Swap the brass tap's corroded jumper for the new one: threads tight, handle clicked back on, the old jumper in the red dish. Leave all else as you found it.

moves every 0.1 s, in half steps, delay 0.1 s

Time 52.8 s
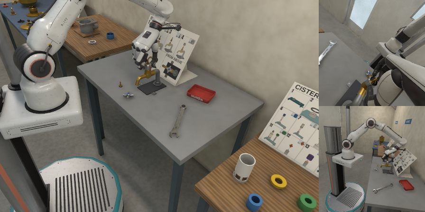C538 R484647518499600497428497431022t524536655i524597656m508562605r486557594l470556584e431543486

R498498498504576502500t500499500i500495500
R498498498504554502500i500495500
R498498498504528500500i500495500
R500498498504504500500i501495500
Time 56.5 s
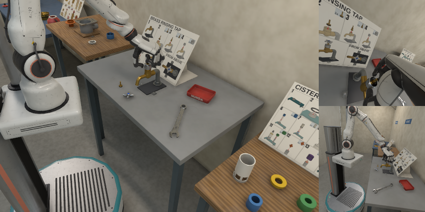C538 R486647518503600501599497511029t523530655i524598656m509562598r486558586l469557578e395517455

R498498496500520500500r500500503l501498504
R498500496500540498500m500500503l501498504
R498500498500564498500r500500503
R498498498500586500500m500500501r500500503l500501502
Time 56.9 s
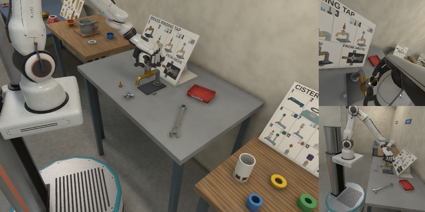C538 R486647517503600500599497490026t523533655i524599656m509562605r486558590l470554582e396518457

R496498498500594500500r500500503
R494500498498594502500l500501502
R494502498498592502500t501502500r500499501
R496502500498594502500
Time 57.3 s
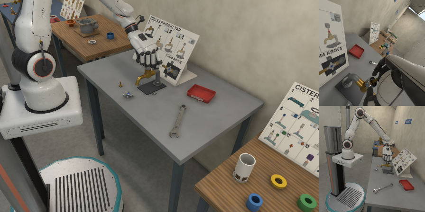C538 R485647517503600499570497429026t523533655i524599656m509562605r486558593l470555585e404522470

R496502500500596502500
R496502500500594502500
R496500500500594502500
R496500500500594504500t500504500i500497500
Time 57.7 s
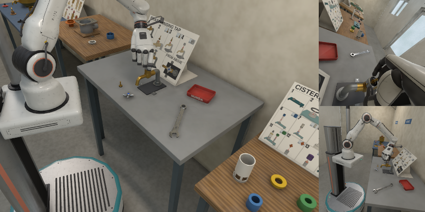C538 R484647517502600498507497400025t524535655i524599656m509562605r486557593l470555585e416532483

R496500500502594502500t500501500i500495500
R498502500502590502500
R498500500502576502500i501495500
R498500498502556502500i500495500
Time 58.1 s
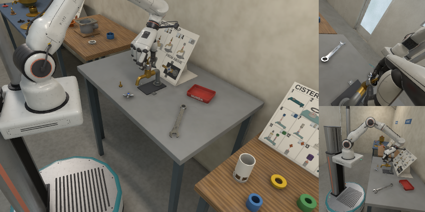C538 R484647518499600497442497418022t523535655i524595656m509562605r486557593l470555585e428541486

R496498498502528502500i500495500
R498498498502506502500i500495500
R498498498502482500500i501495500
R500498496500460500500t500503499i500499499
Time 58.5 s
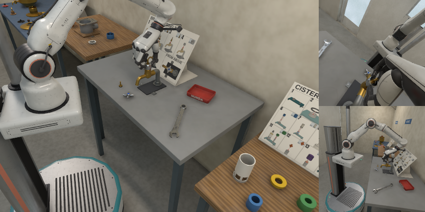C538 R484647518498600498430497429019t524535655i525589657m509562605r486557593l470555585e433544485

R500498496500434500500t501506498i501497498m500500498r500501498l501500498
R502498494500414500500t501509498i501494497m500499495r500500496l501500496
R502496494500406498500t500509498i501493497r500500496
R502496496500406498500t501509498i501492497m500500495r500500496l501501496
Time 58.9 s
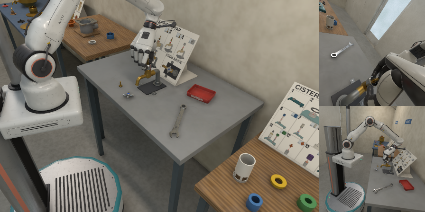C538 R484648517499600498475498403017t524537655i525589656m509561602r486557591l470556582e426539486

R502496496498404498500m500500495r500500496l501501496
R502496496498404498500r500501496
R504496496500406498500m500500496r500501496l500501497
R504496496500408498500m500500496r499501496l500501497
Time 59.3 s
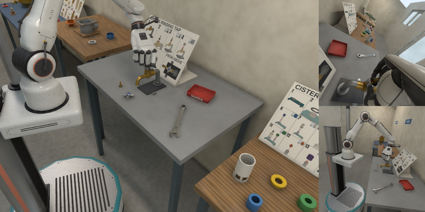C538 R485648517501600498545498411016t524537655i525588656m509561596r486557586l470557578e412529480

R504496498500406498500
R504496498500406498500m500501496r499501497l500501497
R504498498502406498500
R502498500502408500500
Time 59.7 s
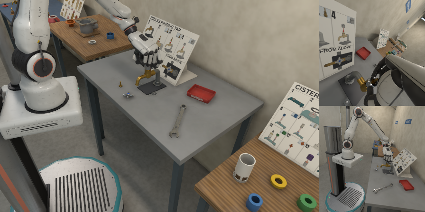C538 R486648517502600498592497461017t524537655i525588656m509562591r486558581l469558574e401521467

R502496500502426500500m500502498r500502498l500501498
R500496498502448498500
R500494498502472498500
R500492498
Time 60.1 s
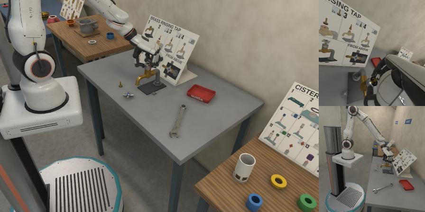C538 R486647518503600499600497509018t524537655i525588656m509564589r486560579l469559572e395518456

hold
hold
R500498498502500500500
hold
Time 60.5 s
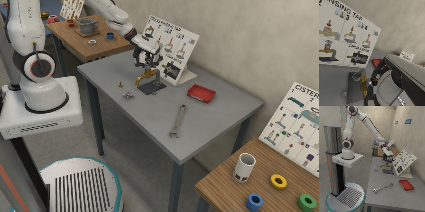C538 R486647518503600500599497511018t524537655i525588656m509564589r486560579l469559572e394517455

hold
R500482498
R500462498
R500440498
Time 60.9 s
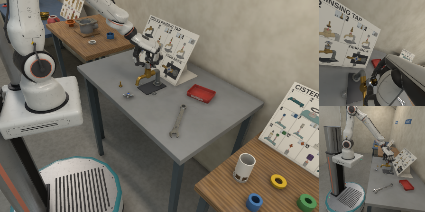C538 R486644518503600501599497511018t524537655i525588656m509564589r486560579l469559572e394517454

R500430496
R500428482500492500500
R503434468500482502500
R503454458500476502500
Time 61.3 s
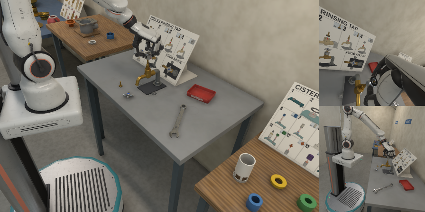C538 R486630515504600501599496515018t524537655i525588656m509564589r486560579l469559572e386516447

R505476454500476502500
R505490456500478502500
R505492460500478500500
R503498464500480500500
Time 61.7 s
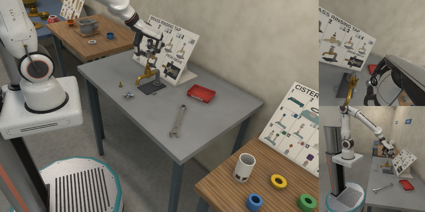C538 R488625507503600502595497532018t524537655i525588656m509564589r486560579l469559572e379516441

R503502466500482500500
R505508470500484500500
R503514470500484500500
R503524472500486502500
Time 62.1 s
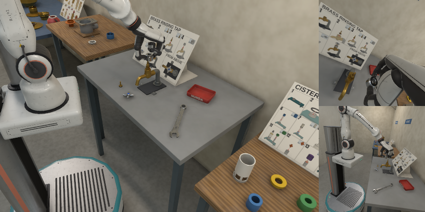C538 R489626500503600502590497544018t524537655i525588656m509564589r486560579l469559572e376516441

R503532474500486500500
R503540478500488500500
R501546478500488500500
R501548478500488500500
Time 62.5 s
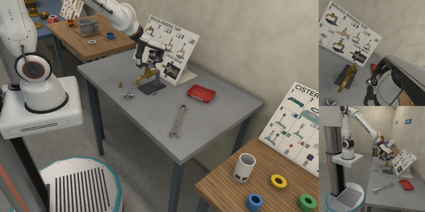C538 R489634495502600502585497553018t524537655i525588656m509564589r486560579l469559572e379516443

R500550480502490500500
R502550480502490498500
R502548480500488498500
R503550478500488498500
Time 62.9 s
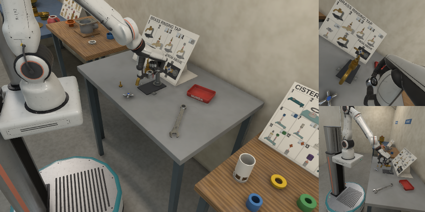C538 R490645490502600502580497560018t524537655i525588656m509564589r486560579l469559572e387516445

R503556476500488500500
R503564474500486500500
R503570472502484498500
R503576470502484498500
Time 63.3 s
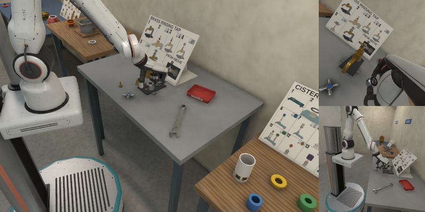C538 R491659485501600502573497568018t524537655i525588656m509564589r486560579l469559572e400518447

R503578472500484498500
R500572480
R498558490500496498500t501507498i501495499r500501500
R498540498t500502499i500498499
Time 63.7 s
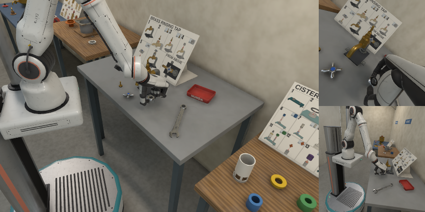C538 R491675480502600503567497574018t524537655i525588656m509564589r486560579l469559572e418523446

R498526498t500499500i500500499r500499500
R498510500t500499500i500501499r500499500
Rt500498500i500502500
Rt500498500i500502500
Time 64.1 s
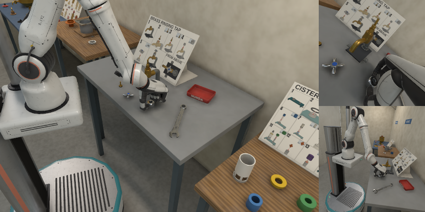C538 R491680480502600503567496574020t524535655i525590656m509564589r486560579l469559572e424526447

Rt499494501i499507500m500499503r500500502l500499502
Rt500497500i499508500m500499508r500499502l501496504
Rt500501499m500499508r500498508l500499506
Rm500500509r500499506l502497506
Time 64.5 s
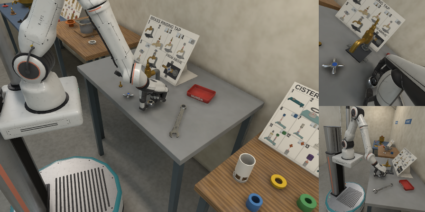C538 R491680480502600503567496574028t523531655i524598656m509563594r486559582l469557575e424526447

R498500500m500500508r500499504l501499508
Rt500501500m500499507r499501505
Rr499501505
Rt500501500r500500503l500500502
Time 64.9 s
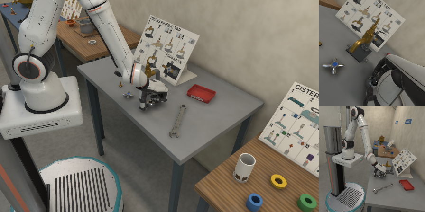C538 R491680481502600503567496574026t524534654i524599656m509562604r486558590l469555583e424526447

Rr500500502
R498486498r500499502
R498462498l501500500
R498438498500502500500t501506500i501495500
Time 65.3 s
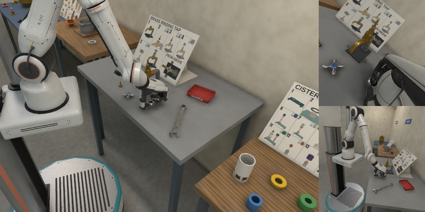C538 R491678480502600503567496574025t524534654i524599656m509562605r486558593l469555585e423525447

R500418498500506502500
R502406496500508502500i500495500
R502402496500512502500t500501499i500499499
R504408494498516502500t500498500i500499500
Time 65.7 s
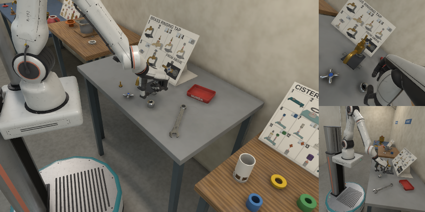C538 R491660480503600503570496571016t524540654i524593656m509562605r486557593l470555585e407519446

R506418492498522502500t499498500i500499500
R508436492500528502500t500502499i501496499m500500498r500500498l500501498
R508456490500534502500t500502500i500499500m499500500r500500501l501500500
R508474490500534502500r500500501l500500501
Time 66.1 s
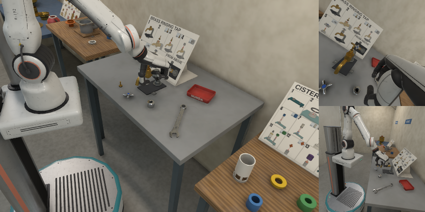C538 R493644478502600503582497557015t524540654i525591656m509562604r486557592l470556584e389516445

R508486492500532502500t500500501i499502501m500500502
R508496492498528502500
R506498494498524500500
R504500494500520500500
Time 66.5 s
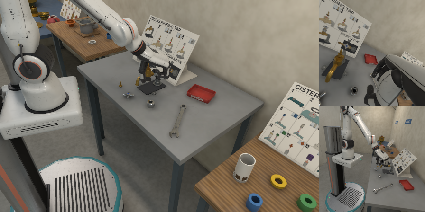C538 R495642477501600503593498536016t524540655i524593657m509561606r486557594l469555585e384516444

R504500494500518500500
R504500494498516500500
R504500496500516500500
R502500496500516500500
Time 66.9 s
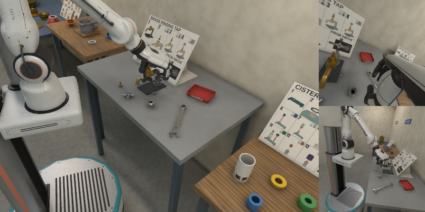C538 R496642476502600502597498524016t524540655i524593657m509561606r486557594l469555585e384516444

R502500494500516502500
R504498494500516502500
R504498494500516500500
R504498494498518500500
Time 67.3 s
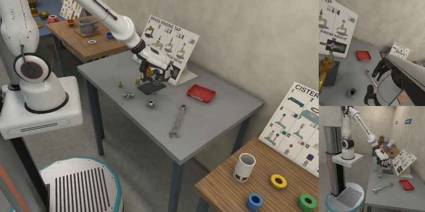C538 R496642475501600503599499512016t524540655i524593657m509561606r486557594l469555585e384516444

R506498492498524500500
R508498490500530500500
R510498488500538500500
R512498486498548502500
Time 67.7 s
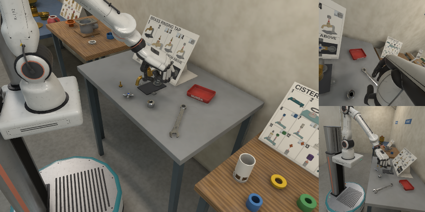C538 R498642474501600503600500493016t524540655i524593657m509561606r486557594l469555585e385516445

R514498486498558502500
R516498486498564502500
R516500484498566502500
R516500484498566502500
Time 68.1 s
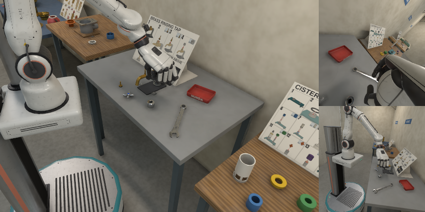C538 R501641471500600503587501451016t524540655i524593657m509561606r486557594l469555585e391516448

R514502486498566502500
R514502486498566504500
R514502486498566504500
R514500486500566504500
